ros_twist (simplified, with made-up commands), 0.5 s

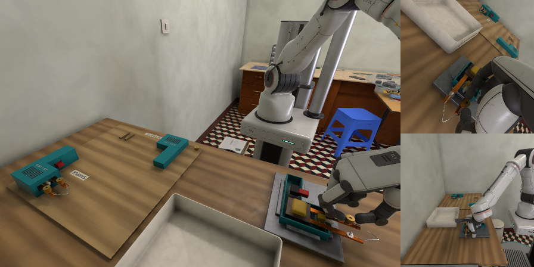R 510 298 44, 0 0 -100, 32 -95 0, 9, tips 24 44 154, 27 86 157, 9 63 98, -14 59 88, -31 57 79. Base. Camera 925 174 433, -71 -48 -51, -57 82 0

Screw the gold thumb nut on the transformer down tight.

twist: {linear: {x: 0.000, y: 0.000, z: 0.000}, angular: {x: 0.00, y: 0.00, z: 0.00}}
gripper: {position: 0.000}
thumb: {thumb_x: -0.010, thumb_y: 0.023, thumb_z: -0.002}
index: {index_x: 0.010, index_y: -0.023, index_z: -0.004}
middle: {middle_x: 0.000, middle_y: 0.000, middle_z: 0.000}
ring: {ring_x: 0.000, ring_y: 0.000, ring_z: 0.000}
little: {little_x: 0.000, little_y: 0.000, little_z: 0.000}
cmd_vel: {linear: {x: 0.000, y: 0.000}, angular: {z: 0.000}}
